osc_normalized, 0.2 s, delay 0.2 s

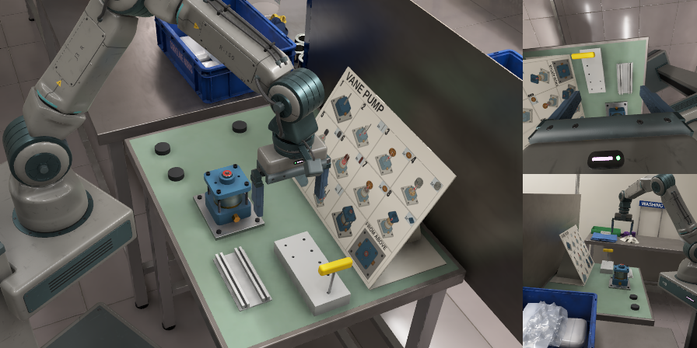R 259 -465 261, 0 1 -100, -89 45 0, 110. Base. Camera -439 -954 1047, 60 47 -65, 63 -78 1

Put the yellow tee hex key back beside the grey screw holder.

done
